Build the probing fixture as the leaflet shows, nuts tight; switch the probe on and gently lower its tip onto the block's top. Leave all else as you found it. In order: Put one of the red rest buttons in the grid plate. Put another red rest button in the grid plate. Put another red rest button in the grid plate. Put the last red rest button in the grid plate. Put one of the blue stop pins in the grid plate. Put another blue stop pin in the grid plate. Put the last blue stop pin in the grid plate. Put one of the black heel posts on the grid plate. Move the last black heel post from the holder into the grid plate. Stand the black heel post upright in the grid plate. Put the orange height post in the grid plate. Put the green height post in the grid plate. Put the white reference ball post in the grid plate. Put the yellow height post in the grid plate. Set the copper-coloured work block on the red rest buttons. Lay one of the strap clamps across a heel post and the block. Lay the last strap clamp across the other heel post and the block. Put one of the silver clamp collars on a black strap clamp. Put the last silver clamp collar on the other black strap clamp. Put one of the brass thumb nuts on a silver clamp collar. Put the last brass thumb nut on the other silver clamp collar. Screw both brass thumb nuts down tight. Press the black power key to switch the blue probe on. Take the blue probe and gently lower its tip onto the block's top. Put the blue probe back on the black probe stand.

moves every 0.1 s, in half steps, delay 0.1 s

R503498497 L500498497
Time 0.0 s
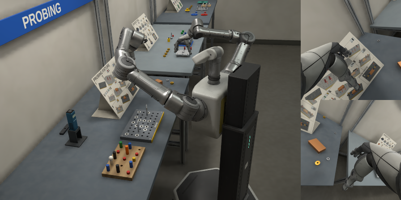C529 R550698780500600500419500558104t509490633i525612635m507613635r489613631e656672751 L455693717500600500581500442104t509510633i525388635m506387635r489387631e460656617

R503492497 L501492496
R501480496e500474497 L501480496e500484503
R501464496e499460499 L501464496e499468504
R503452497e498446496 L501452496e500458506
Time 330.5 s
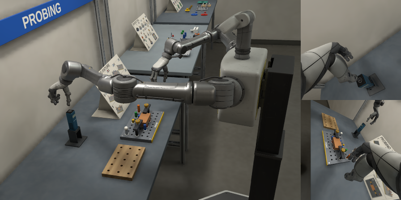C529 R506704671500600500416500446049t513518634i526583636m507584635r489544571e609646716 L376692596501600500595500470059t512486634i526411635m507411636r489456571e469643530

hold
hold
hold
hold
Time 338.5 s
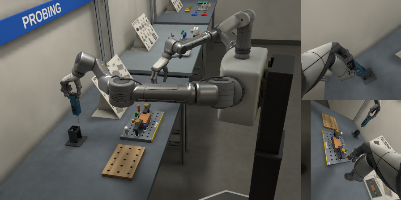C529 R506704670500600500416500445049t513518634i526583636m507584635r489544571e609646716 L399680596499600500596501471031t515474634i526427635m508427635r489454560e469635509

L608492533t502477493i498511497
L608496533t502477493
L608498533t502477494e499492516
L606500532t502477494e499492518
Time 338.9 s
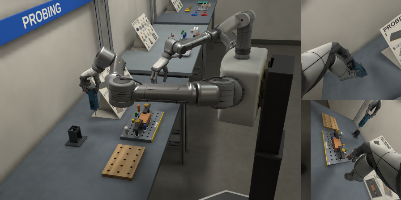C529 R506704671500600500416500445049t513518634i526583636m507584635r489544571e609646716 L422679603499600500596501471031t515474634i526427635m507427635r489454560e469633508

L606502532t502476493e500494524
L608504533t502476493
L609504534t502476493
L608506533t502476493
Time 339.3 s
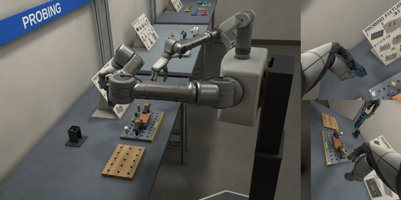C529 R506704671500600500416500445049t513518634i526583636m507584635r489544571e609646716 L445679611499600500596501471031t515474634i526427635m507427635r489454560e469632513

L608510533t502476493
L605514533t502476493
L602518530t502476493e504506561
L592524527t502476493e507506561
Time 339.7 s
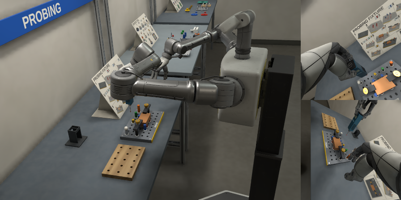C529 R506704671500600500416500445049t513518634i526583636m507584635r489544571e609646716 L467682618499600500596501471031t515474634i526427635m507427635r489454560e469633525

L567530518t502476493
L536538508t502476493
L511530499t502476493
L503512497t502476493
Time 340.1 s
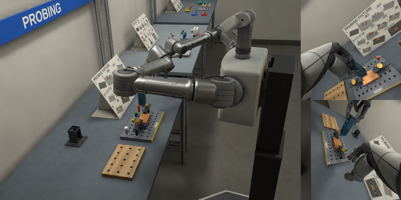C529 R506704671500600500416499446049t513518634i526583636m507584635r489544571e609646716 L479690622500600500596500471031t515474634i526427635m507427635r489454560e470637531

Lt502476493
Lt502476493
Lt502476493
Lt502476493
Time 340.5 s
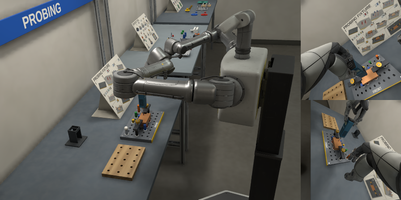C529 R506704671500600500416500445049t513518634i526583636m507584635r489544571e609646716 L480690622500600500596500471031t515474634i526427635m507427635r489454560e470638531

Lt502476493
Lt502476493
Lt502476493
Lt502476493
Lt502476493
L501504499t502476493
L500508497t502476493
